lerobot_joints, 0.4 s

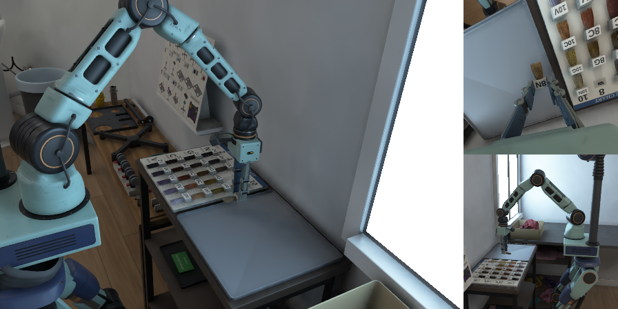R joints -18 41 -23 102 22 43 -7, 528 8 69, -1 -1 -100, 15 99 -1, 31. Torso joints 361. Base. Camera -31 -864 760, 45 75 -48, 87 -49 5
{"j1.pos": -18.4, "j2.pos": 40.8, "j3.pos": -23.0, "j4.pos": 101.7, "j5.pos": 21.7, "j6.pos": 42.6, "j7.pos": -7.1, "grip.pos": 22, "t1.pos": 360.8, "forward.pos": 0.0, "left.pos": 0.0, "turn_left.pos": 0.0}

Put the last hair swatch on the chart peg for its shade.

{"j1.pos": -24.5, "j2.pos": 48.3, "j3.pos": -20.6, "j4.pos": 86.2, "j5.pos": 20.4, "j6.pos": 49.7, "j7.pos": 0.6, "grip.pos": 1, "t1.pos": 360.8, "forward.pos": 0.0, "left.pos": 0.1, "turn_left.pos": 0.0}
